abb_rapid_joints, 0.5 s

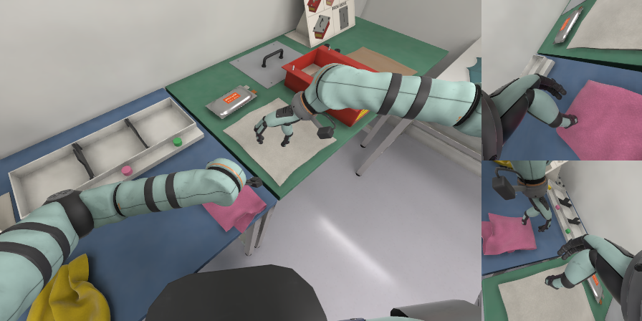R joints 70 66 -69 109 109 -54 -2, 462 -134 152, 0 1 -100, 34 94 0, 46, tips 13 10 105, 20 68 105, 5 68 106. L joints 53 22 -68 111 69 -139 150, 406 19 49, 0 1 -100, -96 -29 0, 44, tips 12 -11 104, 20 -67 105, 5 -67 105. Torso joints 280. Base. Camera 114 -9 577, 57 -7 -82, -11 -99 1
T_ROB_R: MoveAbsJ [70.2,66.0,-69.0,109.4,108.9,-54.0,-1.9], vmax, fine, tool0;
T_ROB_R: g_MoveTo 45.6;
T_ROB_R: Set_thumb [12.8,10.1,104.6];
T_ROB_R: Set_index [19.8,68.4,105.1];
T_ROB_R: Set_middle [5.3,68.2,105.7];
T_ROB_L: MoveAbsJ [52.9,21.9,-67.8,111.0,68.7,-138.8,150.4], vmax, fine, tool0;
T_ROB_L: g_MoveTo 43.6;
T_ROB_L: Set_thumb [12.3,-11.1,104.5];
T_ROB_L: Set_index [20.2,-67.3,105.0];
T_ROB_L: Set_middle [5.5,-67.4,105.0];
Set_torso [279.8];
Set_base [0.0,0.0,0.0];

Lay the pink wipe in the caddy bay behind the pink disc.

T_ROB_R: MoveAbsJ [70.2,65.9,-69.0,109.3,108.9,-54.0,-1.9], vmax, fine, tool0;
T_ROB_R: g_MoveTo 45.8;
T_ROB_R: Set_thumb [12.9,10.1,104.5];
T_ROB_R: Set_index [19.8,68.0,105.1];
T_ROB_R: Set_middle [5.3,68.1,105.6];
T_ROB_L: MoveAbsJ [51.4,22.0,-71.7,107.0,59.9,-129.0,145.9], vmax, fine, tool0;
T_ROB_L: g_MoveTo 43.9;
T_ROB_L: Set_thumb [12.4,-10.9,104.5];
T_ROB_L: Set_index [20.2,-67.5,105.0];
T_ROB_L: Set_middle [5.5,-67.5,104.9];
Set_base [0.0,-0.1,0.0];
